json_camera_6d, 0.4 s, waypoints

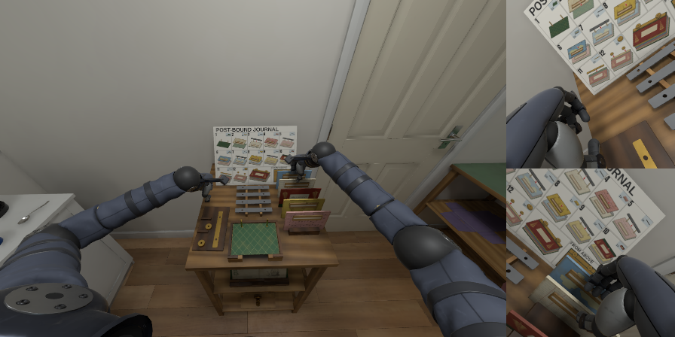R 187 30 732, 0 74 67, -16 -66 73, 30, tips 15 24 124, 21 69 125, 4 69 125, -12 70 122, -28 72 109. L -176 105 690, 0 75 67, 3 67 -75, 15, tips 17 -25 106, 17 -68 108, 6 -43 74, -10 -40 66, -21 -39 59. Base. Camera 631, 0 -78 -63
{"right": {"position": [0.187, 0.030, 0.732], "rotation": [-0.987, 0.108, -0.122, -0.163, -0.659, 0.734], "gripper": 0.030, "thumb": [0.015, 0.024, 0.124], "index": [0.021, 0.069, 0.125], "middle": [0.004, 0.069, 0.125], "ring": [-0.012, 0.070, 0.122], "little": [-0.028, 0.072, 0.109]}, "left": {"position": [-0.176, 0.105, 0.690], "rotation": [1.000, -0.018, 0.018, 0.025, 0.665, -0.746], "gripper": 0.015, "thumb": [0.017, -0.025, 0.106], "index": [0.017, -0.068, 0.108], "middle": [0.006, -0.043, 0.074], "ring": [-0.010, -0.040, 0.066], "little": [-0.021, -0.039, 0.059]}, "base": [0.000, 0.000, 0.000]}

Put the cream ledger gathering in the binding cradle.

{"right": {"position": [0.186, 0.034, 0.735], "rotation": [-0.987, 0.108, -0.122, -0.163, -0.660, 0.734], "gripper": 0.021, "thumb": [0.015, 0.029, 0.124], "index": [0.021, 0.064, 0.125], "middle": [0.004, 0.065, 0.125], "ring": [-0.012, 0.065, 0.122], "little": [-0.028, 0.067, 0.109]}, "left": {"position": [-0.176, 0.105, 0.690], "rotation": [1.000, -0.018, 0.017, 0.025, 0.665, -0.746], "gripper": 0.016, "thumb": [0.018, -0.025, 0.106], "index": [0.017, -0.068, 0.108], "middle": [0.006, -0.043, 0.075], "ring": [-0.010, -0.040, 0.065], "little": [-0.021, -0.039, 0.059]}, "base": [0.000, 0.000, 0.000]}
